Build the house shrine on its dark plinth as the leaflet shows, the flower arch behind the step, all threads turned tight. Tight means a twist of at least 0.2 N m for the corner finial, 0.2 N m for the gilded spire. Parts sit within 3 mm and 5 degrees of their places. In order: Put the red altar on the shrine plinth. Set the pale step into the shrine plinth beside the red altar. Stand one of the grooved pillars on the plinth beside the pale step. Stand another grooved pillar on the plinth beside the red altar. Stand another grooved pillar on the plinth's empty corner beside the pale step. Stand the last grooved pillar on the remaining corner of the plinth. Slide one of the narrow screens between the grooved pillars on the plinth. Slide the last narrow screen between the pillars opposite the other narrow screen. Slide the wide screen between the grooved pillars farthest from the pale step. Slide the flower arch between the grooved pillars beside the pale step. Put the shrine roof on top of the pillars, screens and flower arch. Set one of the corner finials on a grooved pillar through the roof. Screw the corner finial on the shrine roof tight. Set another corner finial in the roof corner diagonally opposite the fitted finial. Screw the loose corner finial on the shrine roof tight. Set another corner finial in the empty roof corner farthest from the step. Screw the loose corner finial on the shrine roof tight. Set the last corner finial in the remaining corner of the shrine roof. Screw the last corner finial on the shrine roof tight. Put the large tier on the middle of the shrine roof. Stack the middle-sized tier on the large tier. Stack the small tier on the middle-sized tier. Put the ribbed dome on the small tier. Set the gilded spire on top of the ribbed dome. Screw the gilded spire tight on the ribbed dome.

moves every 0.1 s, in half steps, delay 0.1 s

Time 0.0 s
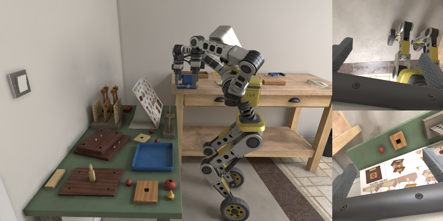C523 R521592596500600500477500403110e560550656 L540575523500600500522500597110e593537477

hold
R500496500 L500496500
R500484500e500484500 L500484500e500484500
R500468500e500468500 L500470500e500468500
R500456500e500458500 L500456500e500458500
R500448500e501454498 L500448500e501454503
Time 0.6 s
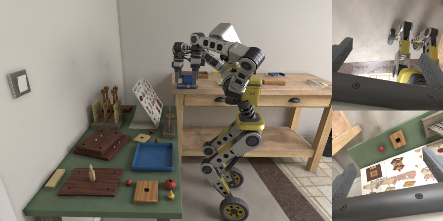C523 R521587596500600500477500403110e560546656 L540570523500600500522500597110e593534477

R500448500e501454498 L500448500e501454503
R500456500e500456500 L500456500e500458500
R500460500e500458500 L500458500e500458500
R500460500e500458500 L500460500e500458500
R500460500e500458500 L500460500e500460500
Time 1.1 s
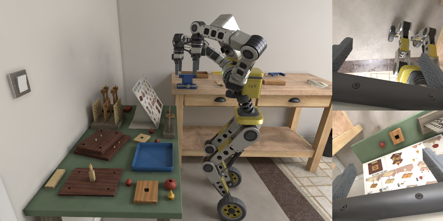C523 R521573596500600500477500403110e561532655 L540556523500600500522500597110e593520478

R500460500e500460500 L500462500e498460499
R500460500e500460500 L500460500e500460500
R500466500e499462502 L500466500e499462497
R500480500e498472504 L500480500e500470496
L500494500
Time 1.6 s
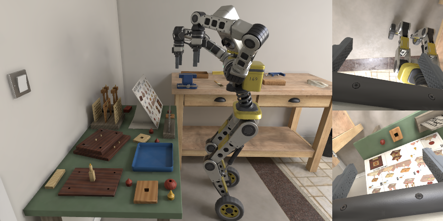C523 R521564596500600500477500403110e560522656 L540547523500600500522500597110e593510477

hold
hold
hold
hold
hold
L499500497
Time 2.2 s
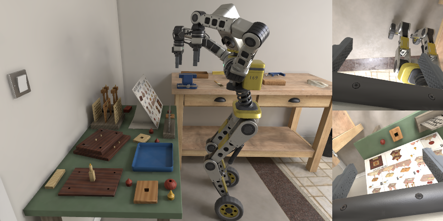C523 R521564596500600500477500403110e560522656 L540547523500600500522500597110e593510477

L501500494504498500500
L503500488506494501500
L503502482509492499500e511516485
L502504479512492498500e512522481
L503506477513492499500e515530476
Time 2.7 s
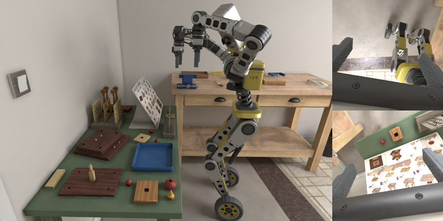C523 R521564596500600500477500403110e560522656 L541547519500600507517493598110e595514473

L505508474516490498500e514536473
L505512474519490497500e513542471
L505516474521490496500e509548469
L504520476522492494500e507554468
L502522479524494495500
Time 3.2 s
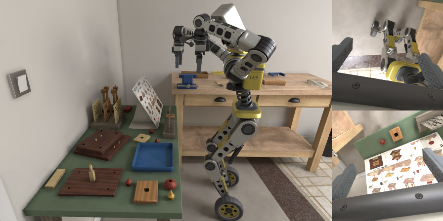C523 R521564596500600500477500403110e560522656 L542551512502597525508474596110e598526465

L500526485525496493500
L499528493525500491500e485566474
L497530501524502491500e475570476
L494532508524506491500e468568482
L493532517523510488500e464564487
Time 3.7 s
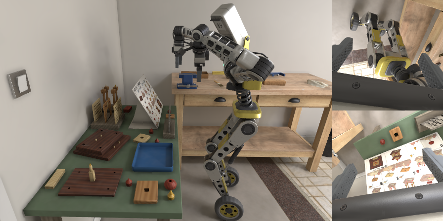C523 R521564596500600500477500403110e560522656 L541559511509588547506452588110e594544458

L492528525518514488500e451562492
L490526533515518489500e442552499
L490522539513520490500e436544503
L486518542508520491500e433534508
L477514543501518494500e427526519
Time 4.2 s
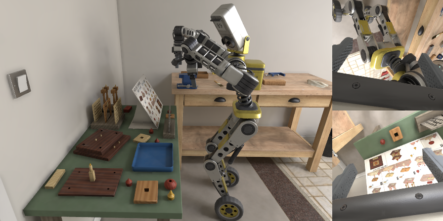C523 R521564596500600500477500403110e560522656 L538565520526579556514440578110e579557459

Re500500500 L463514541494512498500e425512522
L453510539489508504500e431498529
L450506540485506509500e432486532
L455504539482506507500e437478534
L456498536479504508500e444468535
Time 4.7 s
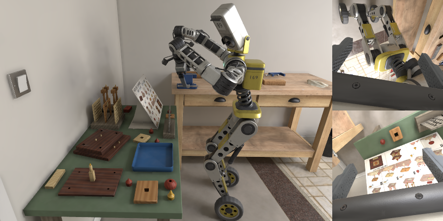C523 R521564596500600500477500403110e560521656 L528568530529584546522447582110e563558464

L458494532477502512500e453462534
L461492529477500514500e462456534
L466488524477498514500e468452534
L468486519476496516500e475450533
L470484515476496516500e480450533
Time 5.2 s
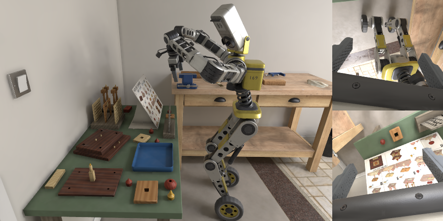C523 R521564596500600500477500403110e560522656 L517565538518595524527472592110e550544476

L472482510477496514500e488452528
L475482507478496515500e491456527
L479482504481494514500e498462521
L482484501484494513500e498466521
L486484498487496510500e499472517
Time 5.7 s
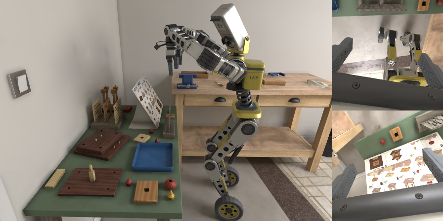C523 R521564596500600500477500403110e560522656 L511560540505600506525493597110e547533482

L487488499490496509500e502478512
L492492499493496506500e503482508
L496494498496498505500
L498496499
hold
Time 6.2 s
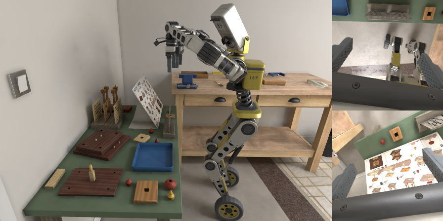C523 R521564596500600500477500403110e560522656 L509558539500600500522500597110e548529484

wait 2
R498500499
R493500501500496504500
R486500503501492509500
R479498504500488515500
R470498504500484520500
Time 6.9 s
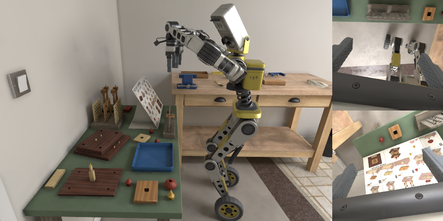C523 R520564597497600500480500402110e560522656 L509558539500600500522500597110e548529484

R460496507501480524500
R453492508503476529500e508492512
R449486508506470533500e512490514
R441480510508464538500e511492515
R436472512512460544500e511494520
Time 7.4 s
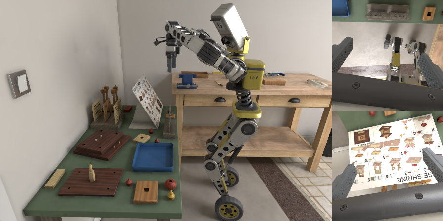C523 R507562599470595499504500400110e562520660 L509558539500600500522500597110e548529484

R434464511516454548500e513492521
R436454507524450551500
R437444504530446556500
R441432501538444560500
R450422496545442563500
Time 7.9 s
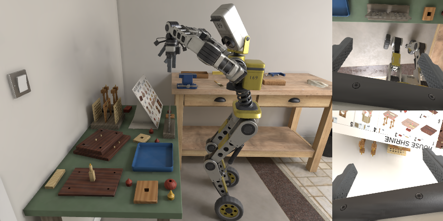C523 R492551601435576494539527412110e565519665 L509558539500600500522500597110e548529484

R461416490552440566500
R475412483561438570500
R491410475571438574500
R511410465578440577500
R532416457583442581500
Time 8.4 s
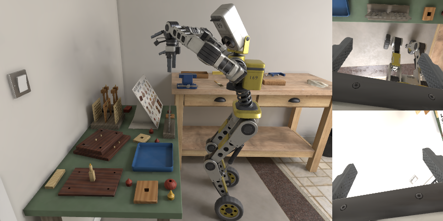C523 R483527596408527473533592478110e572517673 L509558539500600500522500597110e548529484

R549428451587444585500
R566440448590446589500e525500533
R580458450593446592500e525504533
R590478454595448597500e527506533
R594500464592450596500e525506533
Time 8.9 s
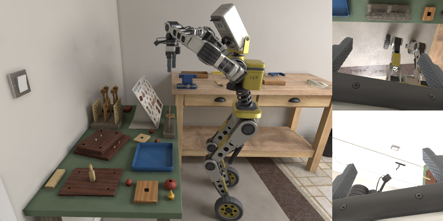C523 R500511583425494434449568552110e579517682 L509558539500600500522500597110e548529484

R588522477587452592500 L500500500
R578538496581454585500
R564554514574456575500
R550564530572458566500
R538570544569460558500
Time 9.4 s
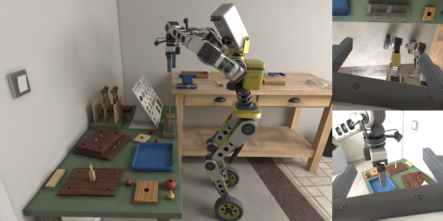C523 R521520581461511409411468534110e585519690 L509558539500600500522500597110e548529484

R529574560567464553500
R520578574565464545500
R516578585564466538500
R512576594562468533500
R510574602563468527500
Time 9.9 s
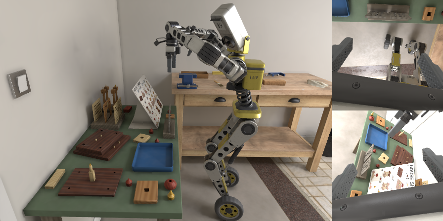C523 R527538597476549416432430479110e589522695 L509558539500600500522500597110e548529484

R507568610560470522500
R507560612556472515500
R510552613554476510500
R513544612552478505500
R514536608548480501500e511514511
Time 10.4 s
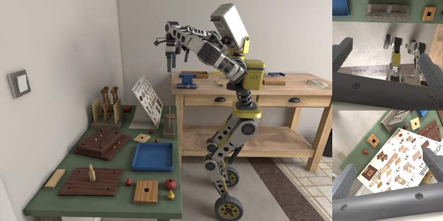C523 R529556627483583447458445428110e595525699 L509558539500600500522500597110e548529484

R517530603543482497500
R517524597537484494500
R519516589534486493500
R519510578529488493500
R519508567525490491500
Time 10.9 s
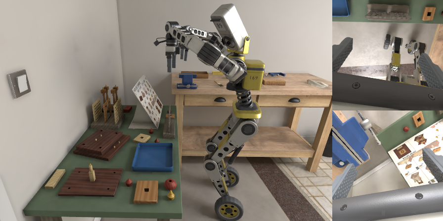C523 R534564656492598482472480406110e599529702 L509558539500600500522500597110e548529484

R518506555521494492500
R515504546518496493500
R512500538514496493500
R511500526509496495500
R506500516505498498500
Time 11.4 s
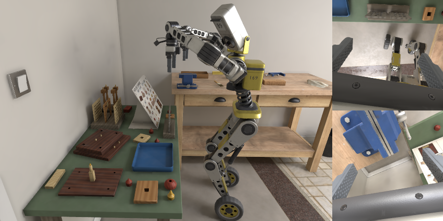C523 R539564669499600498477498403110e600529703 L509558539500600500522500597110e548529484

hold
hold
hold
R500506500e495512502 L500506500
R500518500e495522502 L500516500e499516502
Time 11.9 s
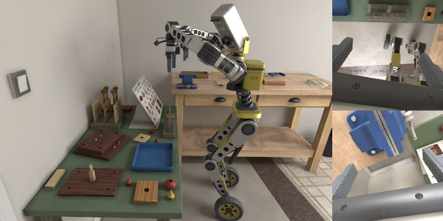C523 R539565671499600500477500403110e600530704 L509559539500600500523500597110e548529484

R500526500501500498500e498526499 L500526500e499524502
R500520500e498522499 L500522500e499522502
Re500510500
R500502500
hold
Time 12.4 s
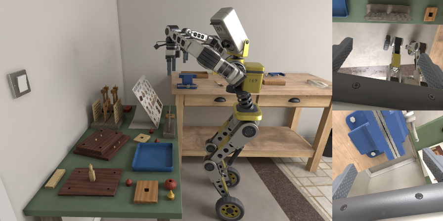C523 R539569671500600500477500403110e600534704 L509562539500600500522500597110e548533484

hold
hold
B498500500
B489500500
B474500500
L504498500500500500500 B459500500
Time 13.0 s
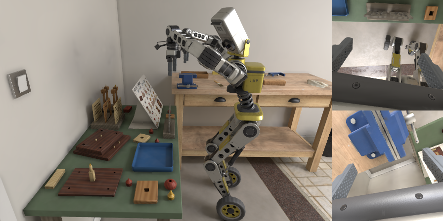C523 R543569670501600500477500403110e605534703 L513563538500600500522500597110e553533483

B449500499
B445500499
B446500500
B453500500
B464500500
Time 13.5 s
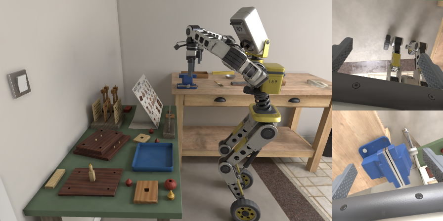C523 R569569664500600500477500403110e627534697 L538563533500600500523500597110e574533478

B480500500
L496502500 B494500503
B501500512
B502500527
R501498498 B501500543
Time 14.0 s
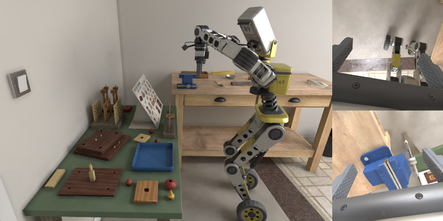C523 R572569659500600500481500402110e632534694 L547563527500600500519500598110e588533473

R500498496 L502500496 B500500556
B499500565
L501500498 B499500570
B499500572
B500500571
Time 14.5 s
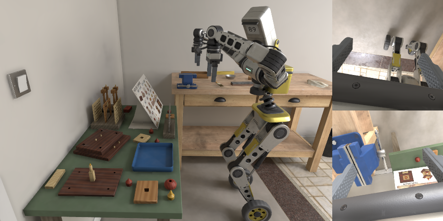C523 R555569636500600500505500400110e604534684 L562563501500600500495500600110e614534459

B500500566
B500500556
B500500544
B500500531
L498500501 B500500515
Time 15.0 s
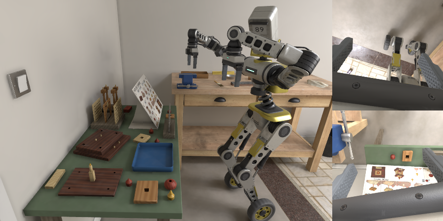C523 R545569616500600500523500403110e586534673 L577563485500600500477500597110e635534454

R500500503 L497500503 B503500504
B511500499
R498502501 B521500499
B531500500
B541500500
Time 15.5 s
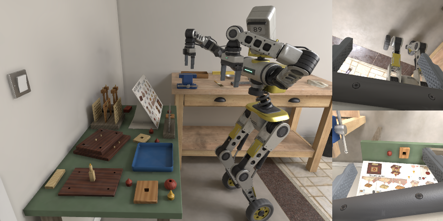C523 R539569613500600500525500403110e579534671 L572563482500600500475500597110e633533452

B549500500
B555500500
B560500500
B565500500
L500500500 B568500500
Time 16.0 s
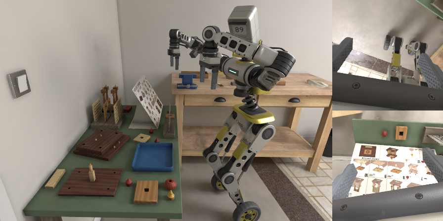C523 R507569605500600500525500403110e546534662 L541563475500600500475500597110e600533444

B569500500
B568500499
B566500499
B563500500
B558500500
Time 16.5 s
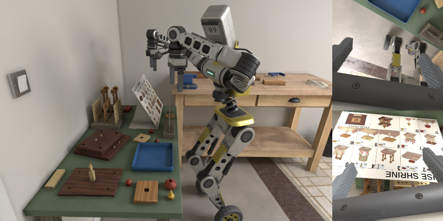C523 R475569597500600500524500403110e518534655 L508563467500600500475500597110e572533436

B552500500
B545500500
B537500500
B527500500
B517500500
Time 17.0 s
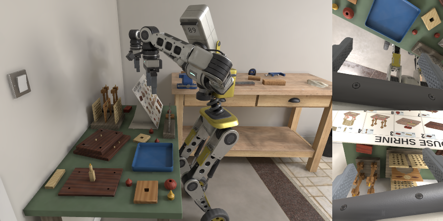C523 R450569591500600500524500403110e489534648 L483563460500600500475500597110e543533429

B507500499
B501500496
B499500490
B499500482
B499500473
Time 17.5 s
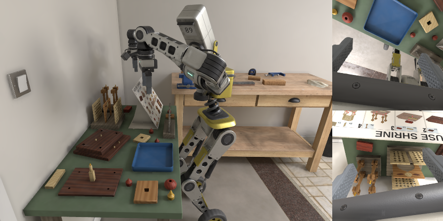C523 R450569593500600500522500403110e489534649 L480563461500600500477500597110e540533429

R500500503 L498500501 B498500465
B498500458
B497500451
L499500501 B497500445
R501500501 B496501439
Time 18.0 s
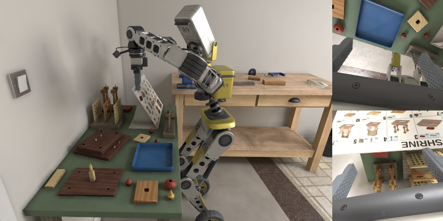C523 R459569610500600500507500400110e504534658 L468563475500600500492500600110e524533434

B496501434
L500500500 B496500429
B496500424
B495500421
B495500419
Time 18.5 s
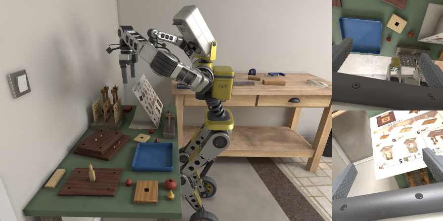C523 R483569638500600500478500402110e544535671 L453563506500600500522500598110e493533451

B495500417
L499500502500502500500 B495501416
B495501416
B495501417
B495500418
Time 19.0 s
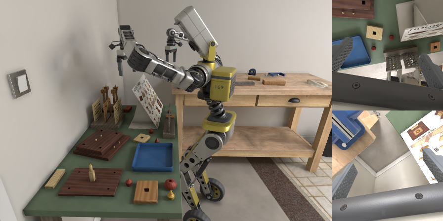C523 R517569658500600500449500414110e585535671 L448563542500600500552500586110e468533478

B495500421
B495500424
L500500498 B495500427
B496500431
B496500437
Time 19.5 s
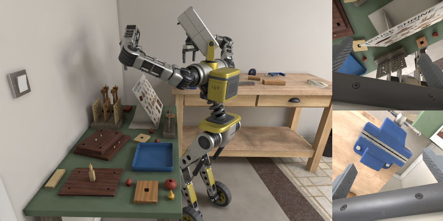C523 R549569666500600500429500430110e614535663 L452563571500600500572500570110e457533502

B497501443
L500500498 B497501449
B497500456
B498500463
R500500500 B498500471
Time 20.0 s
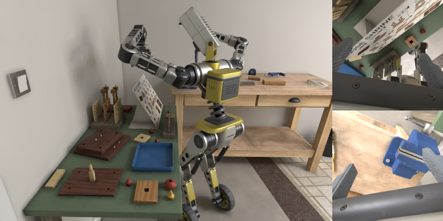C523 R575569666500600500416500446110e641535648 L461563594500600500585500553110e450533527

L497500499500498500500 B499500479
R497500499 B499500487
L499500498
hold
hold
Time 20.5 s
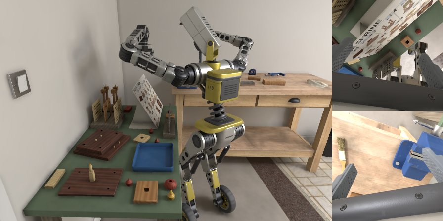C523 R580569666500600500414500450110e645534644 L463563598500600500586500550110e450533532

R498500501
hold
hold
hold
L493506505500486500500
L483512512500470500460
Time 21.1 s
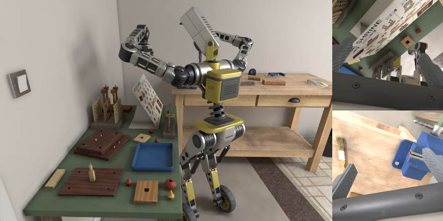C523 R579569666500600500414500450110e645534644 L462563598500600500584500554110e450534532

L468522521500444500460
L455530528500420500470
L446536532500408500500e501502517
L445538535501402502500e502500519
L443538535501400502500e501502523
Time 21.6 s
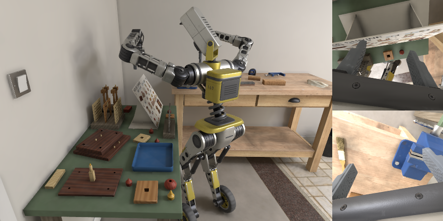C523 R579569666500600500414500450110e645534644 L451571606500600500528500596068e450535536

L443538535501400502500e502504530
L443540535501400502500e503506531
L445542535501400502500e504508535
L445548535501400502500e503512538
L447558534501400502500e502518540
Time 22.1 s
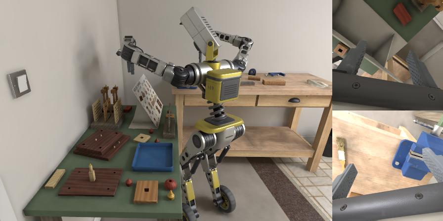C523 R579569666500600500414500450110e645534644 L435582615500600499439501579068e451537546

L447570534501400502500e503524542
L450582530501404502500
L464602522503430501500
L480620513503460501500
L492628506500482500500
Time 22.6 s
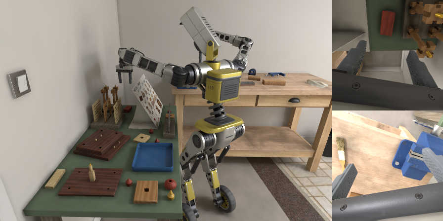C523 R579569666500600500414500450110e645534644 L425607622500600500402500520068e450547555

L498628501
L500624500
L502614499e500546515
L502584499
L500552500
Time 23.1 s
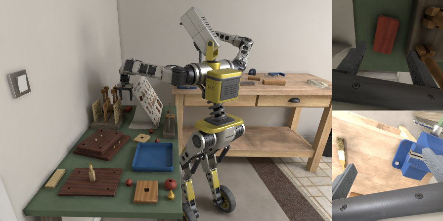C523 R579569666500600500414500450110e645534644 L425637622500600499402500518068e449560559

L498524501
hold
hold
L502500499
hold
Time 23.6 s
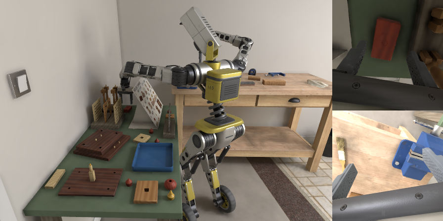C523 R579569666500600500414500450110e645534644 L424641622500600500402500518068e449561559

L500500500
L500496500
L500484500
L500464500
L498432501
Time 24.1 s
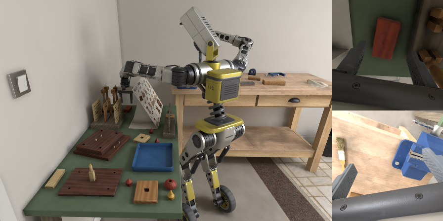C523 R579569666500600500414500450110e645534644 L424638622500600500402500518068e449561559

L500404500
L500384500
L500378500
L500376500
L500378500
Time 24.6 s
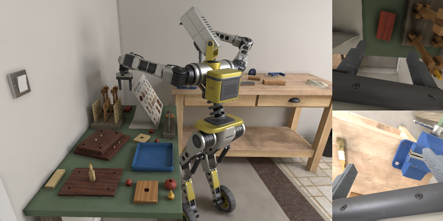C523 R579569666500600500414500450110e645534644 L424610622500600500402500518068e449550555

L501382502e520452506
L501394502500500500500e522454515
L500420500
L500450500
L500478500
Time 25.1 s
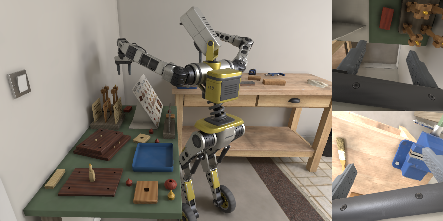C523 R579569666500600500414500450110e645534644 L424583622500600500402500518068e454538557

hold
hold
hold
B496500499
B484500497
B471500494
